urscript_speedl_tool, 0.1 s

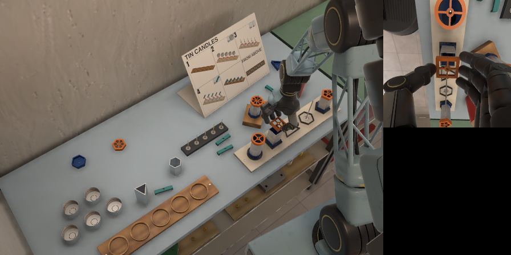R 341 1193 881, 1 100 1, -58 0 81, 43, tips 0 -34 176, 30 31 178, 0 33 178, -30 31 178. Base. Camera 1349, 0 81 58, 100 0 0

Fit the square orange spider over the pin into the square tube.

speedl(in_tool([0.003, 0.005, 0.059, 0.00, 0.00, 0.00]), a=5)
rq_move(207)
set_thumb([0.000, 0.000, 0.000])
set_index([0.000, 0.000, 0.000])
set_middle([0.000, 0.000, 0.000])
set_ring([0.000, 0.000, 0.000])
set_base([0.000, 0.000, 0.00])
